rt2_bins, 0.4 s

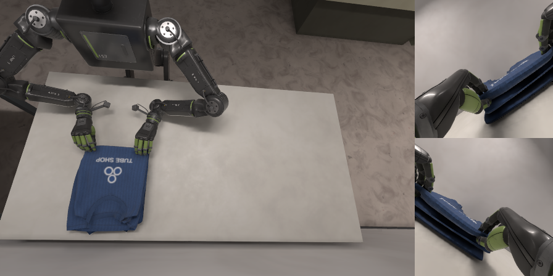R 433 -110 859, 78 21 -59, 57 15 81, 6, tips 16 33 125, 22 54 126, 4 54 126, -13 48 122, -28 49 109. L 438 94 861, 78 -19 -59, -57 15 -81, 7, tips 16 -32 125, 22 -55 126, 4 -54 126, -13 -49 123, -28 -49 109. Base. Camera 644 323 1740, -31 9 -95, -3 99 10

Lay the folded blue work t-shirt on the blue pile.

0 126 128 130 127 131 128 255 128 128 128 128 128 128 128 128 128 128 128 128 128 128 128 125 128 131 129 130 128 255 128 128 128 128 128 128 128 128 128 128 128 128 128 128 128 128 128 128
